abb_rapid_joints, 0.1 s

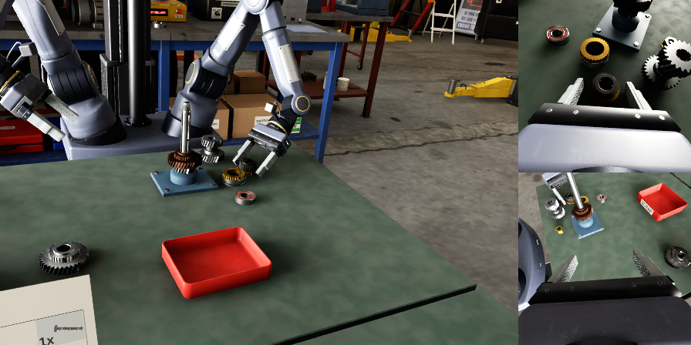R joints 9 11 -19 99 37 73 67, 442 -263 971, 26 72 -64, 94 -34 0, 105. L joints -6 31 -37 116 63 59 35, 429 192 815, 26 -72 -64, -94 -34 0, 78. Torso joints 402. Base. Camera 1486 -346 1362, -79 43 -43, 43 90 10
T_ROB_R: MoveAbsJ [8.9,11.2,-19.2,98.9,37.4,73.2,67.1], vmax, fine, tool0;
T_ROB_R: g_MoveTo 105.0;
T_ROB_L: MoveAbsJ [-5.6,30.9,-37.3,115.9,63.1,59.1,34.5], vmax, fine, tool0;
T_ROB_L: g_MoveTo 78.2;
Set_torso [401.8];
Set_base [0.0,0.0,0.0];

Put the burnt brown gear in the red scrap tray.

T_ROB_R: MoveAbsJ [8.5,11.0,-19.0,99.6,37.5,72.3,67.3], vmax, fine, tool0;
T_ROB_L: MoveAbsJ [-6.2,30.2,-37.5,116.0,62.5,59.2,35.4], vmax, fine, tool0;
T_ROB_L: g_MoveTo 78.4;
Set_base [-0.1,-0.2,0.0];
